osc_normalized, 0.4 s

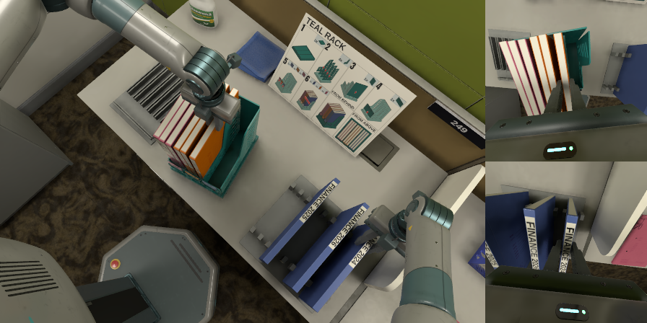R 684 -336 206, -26 -4 -96, 12 -99 0, 24. L 565 162 327, -1 2 -100, 35 -93 -2, 18. Camera 413 -141 1139, 17 21 -96, 77 -63 0

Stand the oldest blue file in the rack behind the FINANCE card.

[0.002, 0.000, 0.003, 0.000, 0.000, 0.000, 1.00, 0.002, 0.000, -0.007, 0.000, 0.000, 0.000, 0.49]
